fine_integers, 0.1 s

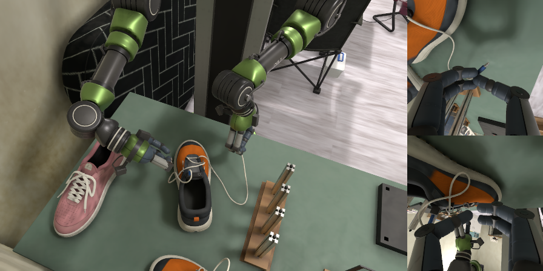R 453 -74 112, -34 56 -75, -63 -73 -26, 6, tips 0 -12 130, 12 11 131, -12 11 131. L 358 114 75, 34 11 -94, -86 44 -26, 0, tips 0 5 129, 12 -5 132, -12 -3 131. Base. Camera 810 71 790, -55 -8 -83, -22 98 4
45270,-7399,11244,-24533,7795,7283,639,0,-1229,12965,1152,1137,13089,-1151,1103,13069,35786,11401,7545,-14995,23542,-1312,0,0,528,12928,1151,-469,13155,-1152,-275,13097,0,0,0

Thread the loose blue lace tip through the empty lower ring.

45312,-7409,11224,-24538,7798,7276,665,0,-1257,12966,1151,1127,13096,-1152,1126,13084,35652,8945,10357,-17577,20058,-1663,14,0,140,12749,1151,-128,12950,-1151,29,12881,-11,16,2
